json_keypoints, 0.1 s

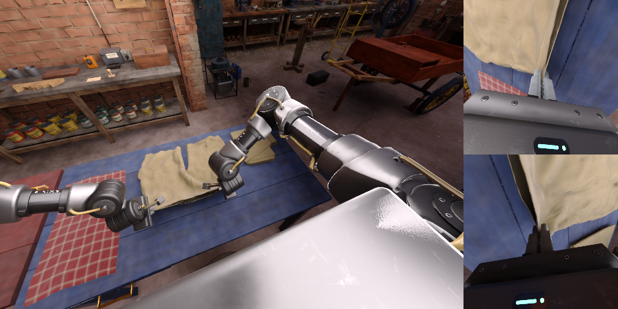R 450 -120 881, 40 -1 -92, 92 -1 40, 4. L 457 213 881, 39 -1 -92, -92 3 -39, 3. Base. Camera 121 -27 1547, 58 -23 -78, -37 -93 0
{"right": {"points": [401.4, -119.2, 990.7, 438.9, -120.1, 876.1, 460.6, -120.3, 885.7]}, "left": {"points": [409.7, 214.1, 991.8, 446.3, 213.3, 876.9, 467.5, 212.8, 885.9]}, "base": [0.0, 0.0, 0.000]}

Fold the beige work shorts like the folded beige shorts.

{"right": {"points": [372.6, -121.9, 968.9, 402.9, -122.4, 852.1, 426.9, -122.7, 861.1]}, "left": {"points": [380.9, 214.5, 970.2, 411.8, 214.4, 853.7, 432.4, 214.0, 861.2]}, "base": [0.1, 0.0, 0.000]}
